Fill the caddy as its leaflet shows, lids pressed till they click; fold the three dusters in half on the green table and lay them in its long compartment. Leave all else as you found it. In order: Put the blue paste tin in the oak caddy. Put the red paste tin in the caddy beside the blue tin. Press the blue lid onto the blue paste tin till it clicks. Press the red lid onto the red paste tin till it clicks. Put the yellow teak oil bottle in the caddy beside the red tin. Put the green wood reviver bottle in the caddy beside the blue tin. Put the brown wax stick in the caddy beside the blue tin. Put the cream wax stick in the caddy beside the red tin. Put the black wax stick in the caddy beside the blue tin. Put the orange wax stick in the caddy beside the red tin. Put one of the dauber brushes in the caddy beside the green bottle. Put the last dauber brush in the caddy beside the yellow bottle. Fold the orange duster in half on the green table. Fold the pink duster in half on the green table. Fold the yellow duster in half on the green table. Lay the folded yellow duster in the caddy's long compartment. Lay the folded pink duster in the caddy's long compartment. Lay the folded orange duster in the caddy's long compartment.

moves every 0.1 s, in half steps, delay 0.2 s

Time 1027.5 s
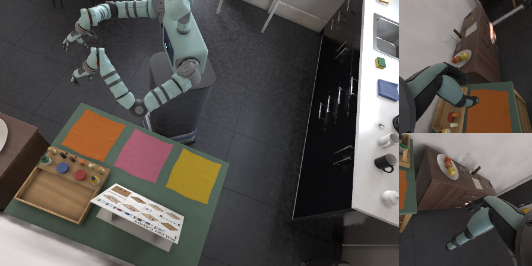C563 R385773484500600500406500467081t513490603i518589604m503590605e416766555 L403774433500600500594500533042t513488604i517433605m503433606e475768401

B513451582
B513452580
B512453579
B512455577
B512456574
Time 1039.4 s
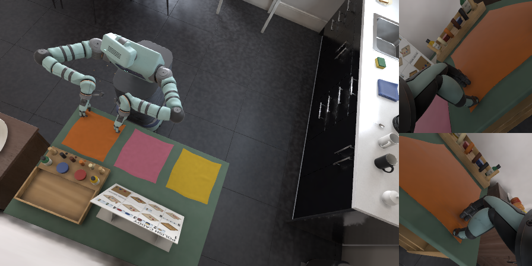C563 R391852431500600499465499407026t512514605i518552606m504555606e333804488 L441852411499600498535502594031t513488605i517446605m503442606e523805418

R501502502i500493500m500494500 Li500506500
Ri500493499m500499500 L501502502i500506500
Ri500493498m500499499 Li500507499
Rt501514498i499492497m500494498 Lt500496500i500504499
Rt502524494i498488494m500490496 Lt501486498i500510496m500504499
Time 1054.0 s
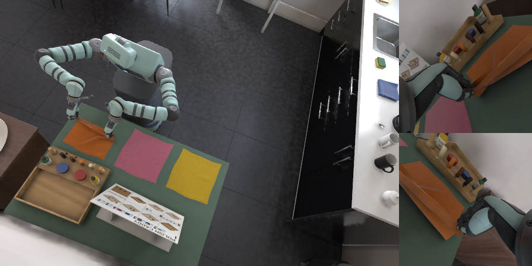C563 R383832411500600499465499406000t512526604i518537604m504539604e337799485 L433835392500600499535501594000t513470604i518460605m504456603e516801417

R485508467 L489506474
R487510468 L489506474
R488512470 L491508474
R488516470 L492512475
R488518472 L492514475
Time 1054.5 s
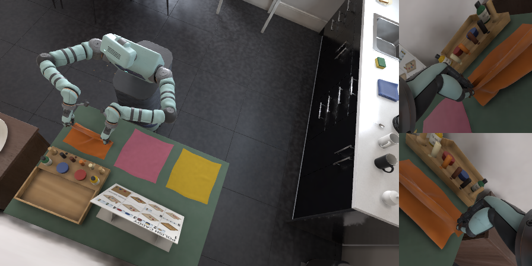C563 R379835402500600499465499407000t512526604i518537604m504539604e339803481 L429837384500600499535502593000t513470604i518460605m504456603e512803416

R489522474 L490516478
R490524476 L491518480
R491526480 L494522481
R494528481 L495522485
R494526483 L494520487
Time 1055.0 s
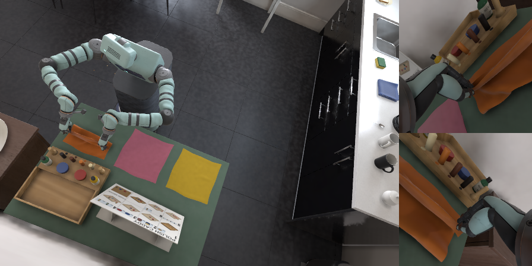C563 R375842393500600499465499407000t512526604i518537604m504539604e341808478 L426843377500600498535502593000t513470604i518460605m504456603e509808415

R494522487 L496518489
R496514493501500502500 L497510492
R499506496 L499504498
L500500500
R501498502
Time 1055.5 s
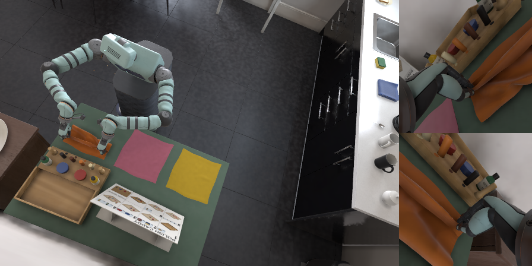C563 R374848389499600499465499406000t512526604i518537604m504539604e342812475 L425848373499600498535502594000t513470604i518460605m504456603e507811414

hold
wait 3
L503496503
hold
hold
hold
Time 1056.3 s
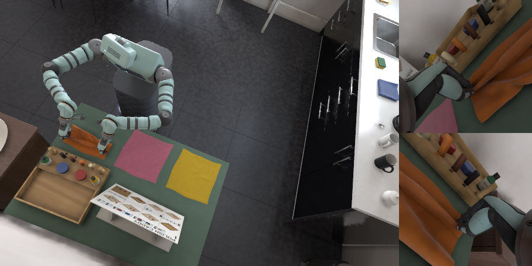C563 R374848389499600499465499406000t512526604i518537604m504539604e343812475 L425848373499600498535502593000t513470604i518460605m504456603e507812414

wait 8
R500496500t504526490i497486492 L500498500i497518490
R499498496499500498500t503519493i499494496m500499498 L499498498t502483493i498510495m499500500
R499498496t502506499i500508501m500509501 L499500496t500496499i500493501m500494502
R499498496t501498500i499516501m500514501 L499500496t500506500i500487500m500490502
R499496496498500501500t500494501i497517501m500514501 L499498498t500508501i500487500m500490502
R499496498 L499498498t500509501i500489499m500494501
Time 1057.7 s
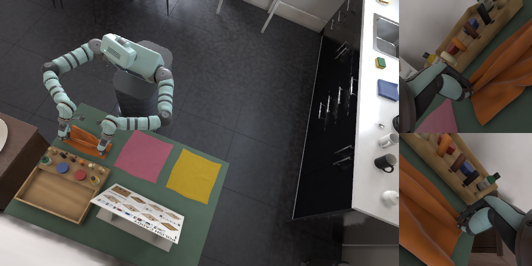C563 R373849388500600499464499407000t512530603i520541604m504544604e343813475 L425849372499600498535502593001t513468603i518456606m503453604e506812414

Ri499505501m500503501 Lt500504501i500496500
Lt500501500
Ri500499500 L501496502
hold
hold
hold
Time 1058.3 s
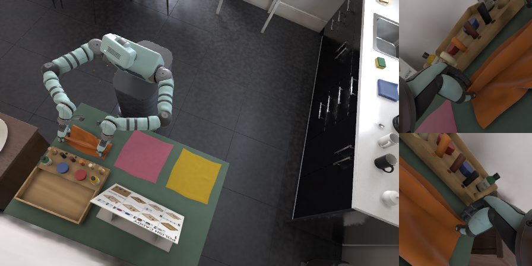C563 R373849387499600498464498407019t512524604i517555606m504555606e343813475 L424849371499600498535502594018t513476604i518445605m503445605e506812414

R500490500t500497500i500503500m500503499 L501492502t500503500i500497500m500497500
R500482500t500492500i500509500m500509499 L501484502t500509500i500491500m500491500
R501470502t500487500i500514500m500514500 L501472502t500514500i500486500m500486500
R501460502t500483500i500517500m500517500 L500462500t500517500i500483500m500484500
R502454506500498500500t500483500i500516500m500516500 L499458504t500517500i500484500m500484500
R504456511 L503458508i500490500m500490500
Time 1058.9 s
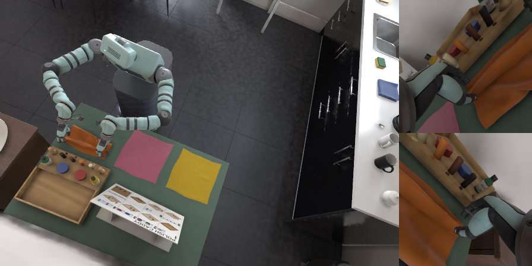C563 R373845387499600498464498407033t512517604i518563605m504563605e344811474 L424846371499600498535502594034t513483604i518437605m503437605e505811414

R510464522 L507462514t500506500
R514474533 L508468525
R515480537 L511476532
R515484539 L514482535
R516488541 L516486535
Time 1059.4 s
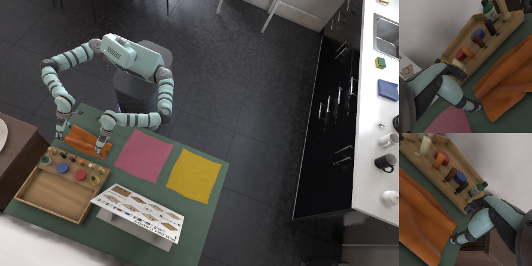C563 R374836390499600498465498406065t512500604i518578605m504578605e343806476 L425837373499600498535502594065t512500605i518422605m503422605e506806415

R515488539 L514488535502500499500
R514488535 L512488534
R513490532 L510488530
R510492522 L509490520
R506492513 L505494513
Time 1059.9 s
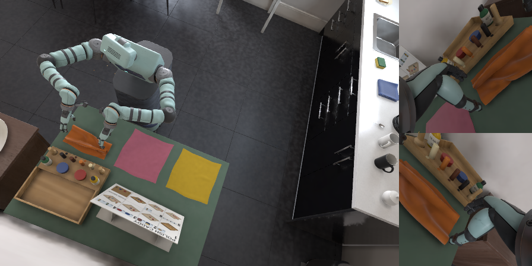C563 R379833401499600498465498406066t512500604i518578605m504578605e339803481 L429833383499600498535502594066t512500605i518422605m503422605e511802416

R503496508
hold
R501496502
hold
hold
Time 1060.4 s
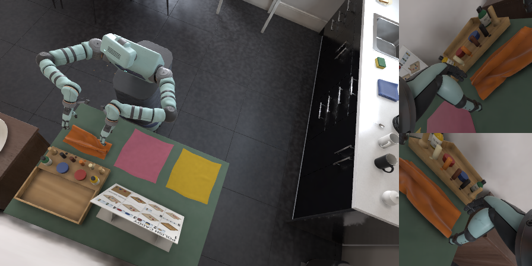C563 R380832404499600498465498406066t512500604i518578605m504578605e338802482 L430832386500600498535502594066t512500605i518422605m503422605e512801416

hold
R501500504500502500500t501506500i500495500m500495500 L499498498t500495500i500505500m500505500
R501504504 L497500492t500490500i500510500
R500510506500502500500i500495500m500495500 L494504483500502500500t500495500i500504500m500505500
R501516508500504500500t500505500i500495500m500495500 L490506476500504500500t500496500i500504500m500505500
R501520508500506500500t500505500i500495500m500495500 L488506470t500501500i499500500m500501500
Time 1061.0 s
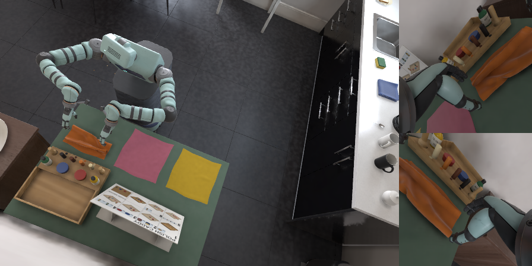C563 R380833405499600498464498407059t513504604i518575605m504575605e338802482 L430832385500600499535502594057t512496605i518426605m503425605e512802416

R500520506500506500500i500498500m500499500 L488506470498502501500t500493500i500505500m500502500
R500520506t500513499i500492499m500496499 L488508472498504501500t500499500i500502500m500502500
R502518506t500503500i500498500m500499500 L491510474t500496500i500503500
R501518504t500511499i500492500m500495500 L492514475498502501500t501486498i500509499m500507499
R501520502t500495500i500503500m500500501 L493518479498502501500t500500499i500499500m500501500
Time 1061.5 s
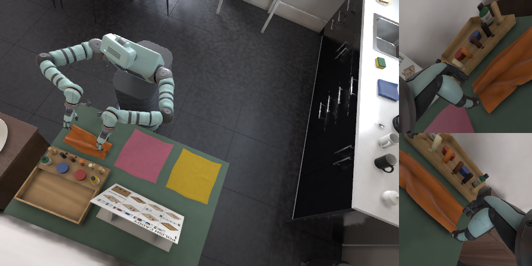C563 R380839406499600498461498408045t513511604i517568605m504570605e337804483 L426835376500600499538501592047t513490605i518432606m503429605e508805415

R501520502i500503500 L495526487t500503500i500497500
R501520502m500502500 L497530492i500495500
R501520504 L499530496
R501518504500502500500 L499530498
R501516502 L500526500
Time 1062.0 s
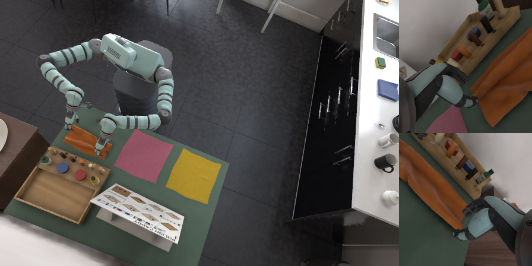C563 R380845406499600499461498408044t513511604i518568605m504568605e337807482 L424842371500600498540502592044t513489604i518432605m503432605e505810414

R501514502 L501524502
R501510502 L501516502
R501504502 L501508502
hold
hold
